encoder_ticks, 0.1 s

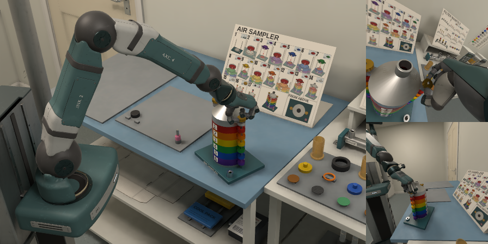R joints -40 20 112 10 17, 474 379 201, -8 16 -98, 90 44 0, 9, tips 11 31 106, 19 65 108, 6 45 63. Torso joints 670. Base. Camera 658 -908 1085, -23 80 -56, 97 24 -6
1593,2270,3325,2159,2242,9,11,31,106,19,65,108,6,45,63,670,0,0,2048

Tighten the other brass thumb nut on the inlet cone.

1595,2270,3326,2159,2242,15,12,25,106,19,68,107,6,45,63,670,0,0,2048
